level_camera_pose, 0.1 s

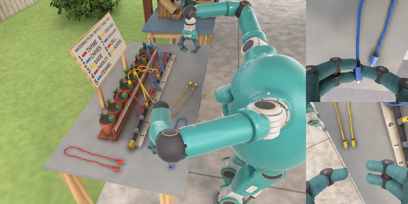R 155 707 1267, -1 100 -1, -82 0 58, 26, tips 0 -22 129, 12 21 131, -12 21 130. L -32 871 667, -4 99 -16, 98 0 -21, 7, tips 0 14 130, 12 -9 131, -12 -10 131. Base. Camera 933, -5 65 76, 100 8 0
R539677567499600499418500558026t500500500i500500500m500500500 L492718417496599484598500479007t500500500i500500500m500500500 B500500500

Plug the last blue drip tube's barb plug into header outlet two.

Rm500501500 L491708422476593471597525498000t500491495i500506498m500508496
